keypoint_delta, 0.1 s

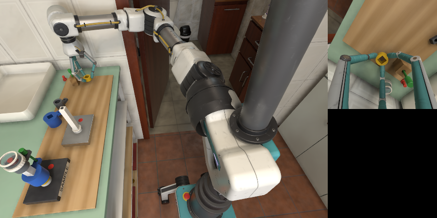R -404 566 689, 0 100 1, -97 0 -26, 30, tips 0 -23 198, 18 11 199, -19 11 198. Base. Camera 1458, -1 77 64, 100 1 0

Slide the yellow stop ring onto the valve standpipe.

R502456487486499497515499504t500514496i481489493m519489494 B500500500
